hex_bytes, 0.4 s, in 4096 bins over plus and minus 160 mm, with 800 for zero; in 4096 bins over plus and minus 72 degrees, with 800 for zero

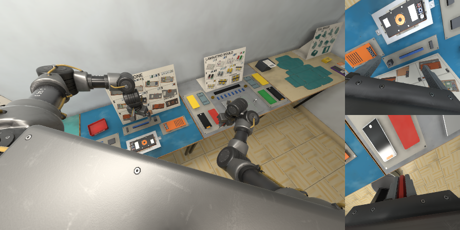R 329 701 343, 0 100 0, 99 0 11, 16. L -205 672 383, 0 100 0, -97 0 26, 110. Base. Camera 841, 0 86 51, 100 0 0

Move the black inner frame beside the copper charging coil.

800800800800800800FEE85A7EF8367EC7E88562548008007FF
